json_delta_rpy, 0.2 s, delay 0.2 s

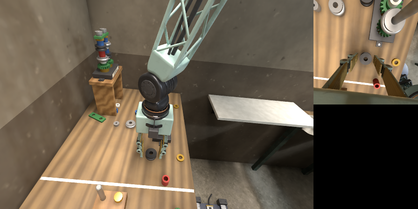R 607 289 26, 0 0 -100, -48 -88 0, 66. Base. Camera 301 462 566, 68 -39 -62, -44 -89 8

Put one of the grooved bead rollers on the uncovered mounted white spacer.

{"arm": {"grip": 0.20}}
